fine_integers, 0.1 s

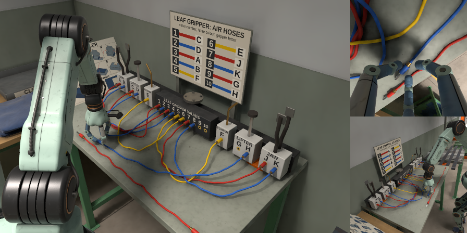R 325 393 32, 0 0 -100, -97 -26 0, 30, tips 0 -23 146, 20 11 146, -20 11 147. Base. Camera -113 -495 752, 59 60 -54, 72 -70 0
32482,39294,3189,24929,-19076,-1,3032,0,-2323,14633,2021,1137,14642,-2002,1143,14681,0,0,0

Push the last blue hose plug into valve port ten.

31908,40023,2431,24941,-18914,-28,2668,0,-2073,14535,1658,934,14487,-1552,943,14531,7,5,1
